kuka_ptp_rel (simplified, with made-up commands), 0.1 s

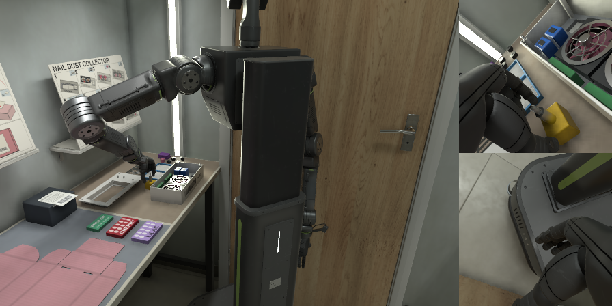R joints 2 22 -119 38 -30 -18 26, 0 -290 474, 29 -49 -82, -41 71 -57, 81, tips 13 -10 103, 18 89 104, 3 90 105, -11 90 102, -24 88 86. L joints 10 73 -55 111 79 -18 -32, 357 262 808, 5 -7 -100, -61 79 -9, 29, tips 12 -10 104, 12 -68 106, 5 -36 62, -8 -33 56, -18 -33 50. Torso joints 791. Base. Camera -882 588 1400, 81 -46 -36, -48 -88 2

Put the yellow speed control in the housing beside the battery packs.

L: PTP_REL {A1 -0.06, A2 -0.44, A3 -0.19, A4 -0.67, A5 0.57, A6 0.20, A7 -0.94}
L: GRIP(29.2)
